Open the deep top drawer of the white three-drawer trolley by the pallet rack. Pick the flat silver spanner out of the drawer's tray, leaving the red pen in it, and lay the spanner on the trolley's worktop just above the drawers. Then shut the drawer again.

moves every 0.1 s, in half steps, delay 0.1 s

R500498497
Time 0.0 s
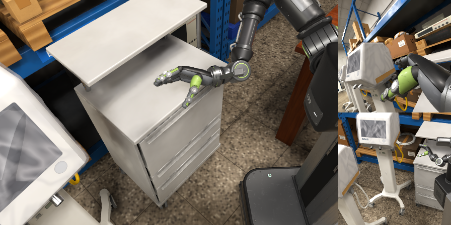C551 R481636379433524430428457555083t516498613i525600610m507602614r489602610l471598591e563598453

Ri499500500m500499500
Ri497500500m499483499r499492502l500498501
Ri495500500m499459487r498467499l501481506
Ri494500499m499452466r499447480l502457498
Ri495500499m500467462r500454457l503450477
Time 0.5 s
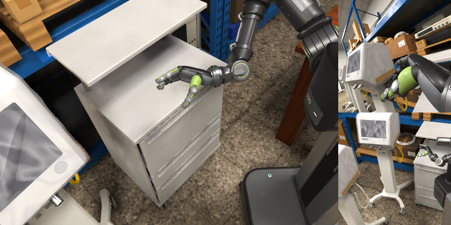C551 R481636379433524430428457555072t516498613i521600610m506573609r487581612l471587595e563598453

Rm501487469r501477456l503466463
Rm501497488l501488469
Rm501498495r500501490
Rm500499497r500500496l500500495
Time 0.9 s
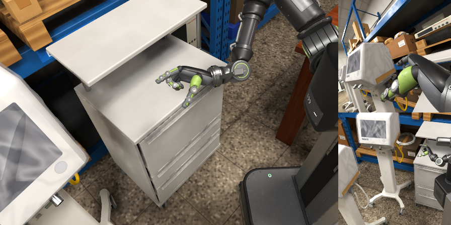C551 R481636379433524430428457555061t516498613i518600609m506550573r488546566l474544561e563598453

R503512500508502501500t500506500i499495502r500500498
R505530504521506504500t500512500i499490503
R507552510535510506500
R508566511545512506500t500510500i500491502
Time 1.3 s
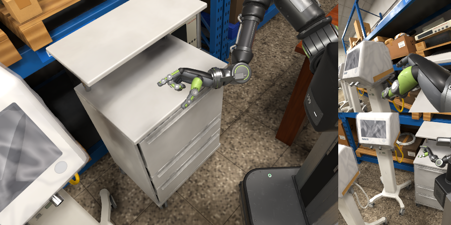C551 R482640380430529434430451552050t516506614i517594611m506550571r488546564l474544558e562598452

R508576514550514507500t500511500i500491502
R508576514552516508500t500511500i500492501
R508578514552516508500t500509500i500492501
R507578512552516508500t500507500i501491501
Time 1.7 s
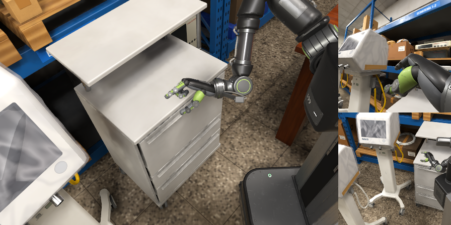C551 R483655384422544455439431539033t516518614i517584613m506549570r488546564l474544558e554598445

R508578511552516508500t500507500
R508578514550516507500t500498500i500501500
R508578514550516507500t501511497i501489499m500500499r500500499l500500499
R508578514550514507500t500502500i500497500m500501500r501500500l500501500
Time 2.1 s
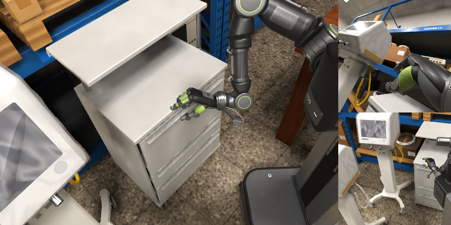C551 R484672388416551481446417517025t516522614i517578613m506549570r488546564l474544558e542604434

R508580514552514508500t501509498i501492500
R508582514552514508500t502521493i503481496m500500498r500500498l500500498
R508580514549516508500t500502500i500498500m500500501r499500500l500499500
R508580514550516507500t499494502i499506500m500500501
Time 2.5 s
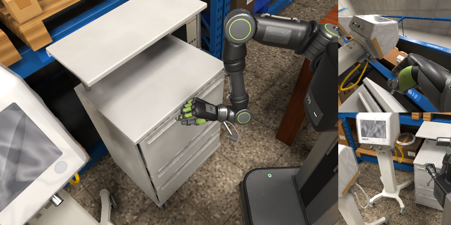C551 R485688392412547507452412492003t517537610i519562612m506550569r488546563l474544557e534617423

R508580514552516508500r500500501l500500501
R508580514552516508500
R500580520545514506500
R486578531534510505500
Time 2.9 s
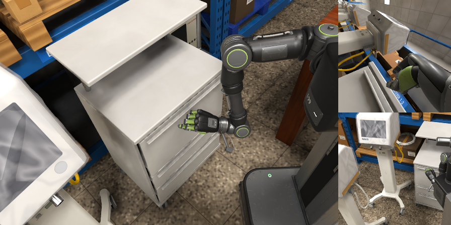C551 R486704395412534532456417466016t516527613i518570613m506550571r488546563l474544558e532634413

R475564537521506501500
R474546535510502500500
R480524523
hold
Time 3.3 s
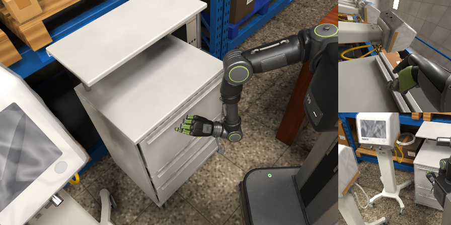C551 R482716403412528539456421457017t516527613i518570613m506550571r488546563l474544558e534647411

R498500501
R502498499
hold
hold
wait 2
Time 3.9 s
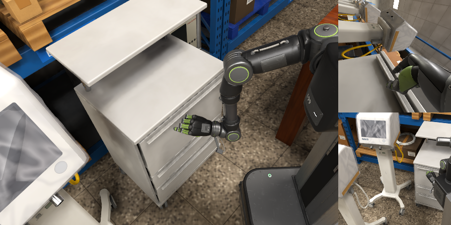C551 R481717403412528539456421457017t516527613i518570613m506550571r488546563l474544558e534648412

R502496499
hold
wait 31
R490500510
R480500520
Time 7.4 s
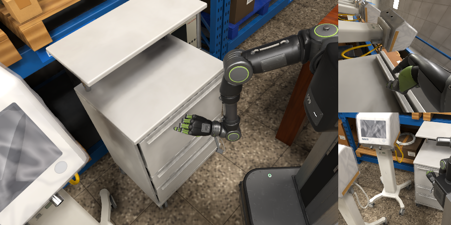C551 R481717403412528539456421457017t516527613i518570613m506550571r488546563l474544558e534647412

R473498528
R477498525
R482498519
R488498514
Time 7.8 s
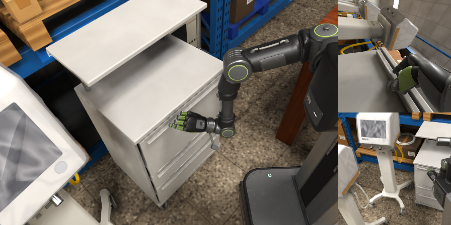C551 R476717409412528539456421457017t516527613i518570613m506550571r488546563l474544558e534647414

R493498508
hold
R498498501501502502500
hold
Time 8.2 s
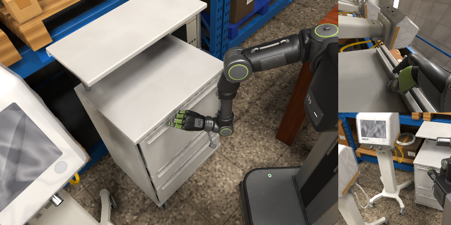C551 R475717410412528539455421457017t517527613i518570613m506550571r488546563l474544558e534647414

hold
Rt499499500
Rt499505500i501494499
R500500497
Ri501494499
Rt500506500i500501500
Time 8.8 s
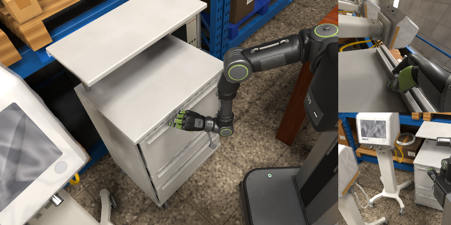C551 R475717410413528540456421458012t517529614i519565613m506550571r488546563l474544558e534648414

Rt500506500i500501500
hold
Rt499506499
Rt499506500
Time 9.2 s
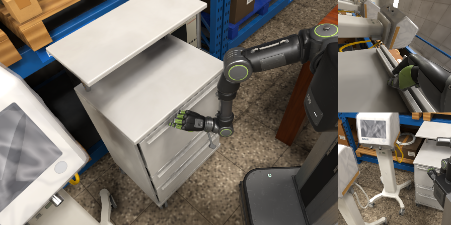C551 R475717410413528540456421458006t517535614i519564612m506550571r488546563l474544558e534648414

Rt499506500
Rt501513495i502485496m500500499l500500499
Rt503527486i505471489m500500497r500500498l501500498
Rt506538474i508461479
